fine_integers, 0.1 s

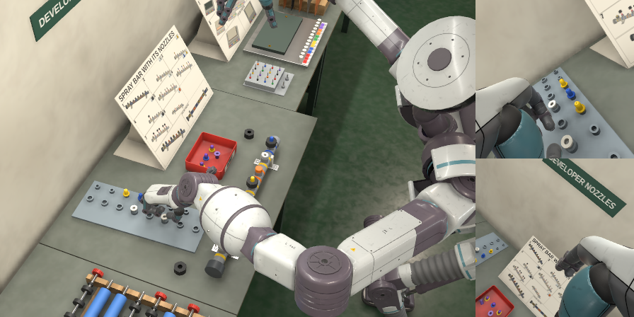R 682 -194 501, 0 0 -100, 100 0 0, 119, tips 21 -14 152, 30 130 154, 6 130 155. L 879 180 51, 7 -2 -100, -97 25 -7, 12, tips 24 -35 133, 26 -80 136, 9 -55 93. Base. Camera 605 1161 1398, 4 -68 -73, -99 -10 4
68175,-19444,50121,-22218,-22201,12,11900,2129,-1359,15191,2995,12959,15360,573,13026,15451,87947,18033,5125,-18966,24496,-830,1176,2408,-3539,13271,2616,-8042,13569,887,-5468,9300,0,0,0

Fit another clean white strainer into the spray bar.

68168,-19452,50097,-22216,-22203,13,11900,2125,-1353,15192,2996,12954,15362,572,13022,15453,87901,17739,4746,-18965,24486,-834,1189,2410,-3517,13274,2618,-8048,13565,888,-5469,9312,-13,-17,-3
